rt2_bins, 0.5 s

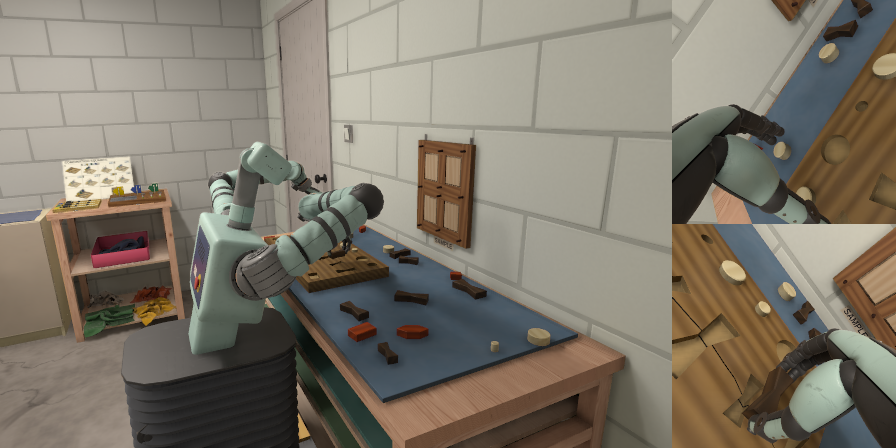R 433 120 93, 0 0 -100, 98 21 0, 46, tips 14 9 105, 17 68 105, 3 67 105. L 498 457 146, -1 0 -100, -97 25 0, 81, tips 13 10 103, 18 -89 104, 3 -90 105. Base. Camera -96 -1147 568, 37 89 -27, 92 -39 -3

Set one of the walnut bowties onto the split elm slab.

0 128 130 124 128 128 128 158 128 128 128 128 127 127 127 128 127 128 129 128 128 128 128 0 128 128 128 128 128 128 128 128 128 128 129 128
